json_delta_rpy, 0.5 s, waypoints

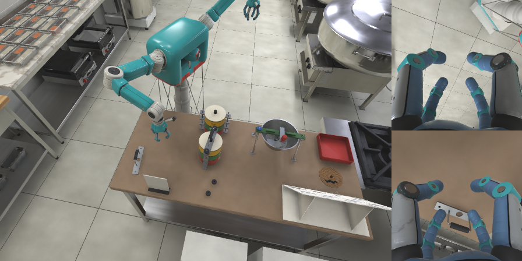R 331 -574 159, 0 1 -100, 26 -96 -1, 52, tips 0 -32 123, 33 0 123, 0 33 123, -32 0 123. L 326 367 448, 0 0 -100, 1 -100 0, 42, tips 0 28 123, 28 0 123, 0 -28 123, -28 0 123. Base. Camera 916 -1037 1201, -35 47 -81, 80 60 0

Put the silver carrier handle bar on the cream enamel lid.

{"right": {"position": {"x": -75.3, "y": -151.0, "z": -55.6}, "rotation": {"roll": -0.2, "pitch": -0.1, "yaw": -26.7}, "thumb": {"thumb_x": 0.0, "thumb_y": 0.4, "thumb_z": 0.0}, "index": {"index_x": 0.1, "index_y": 0.0, "index_z": -0.1}, "middle": {"middle_x": 0.0, "middle_y": 0.1, "middle_z": -0.1}, "ring": {"ring_x": 0.3, "ring_y": 0.0, "ring_z": -0.7}}, "left": {"thumb": {"thumb_x": 0.0, "thumb_y": -0.2, "thumb_z": -0.3}, "index": {"index_x": -0.6, "index_y": 0.0, "index_z": 0.1}, "middle": {"middle_x": 0.0, "middle_y": 0.6, "middle_z": 0.1}, "ring": {"ring_x": 0.6, "ring_y": 0.0, "ring_z": 0.1}}, "base": {"forward": -0.3, "left": 0.0, "turn_left": 0.0}}
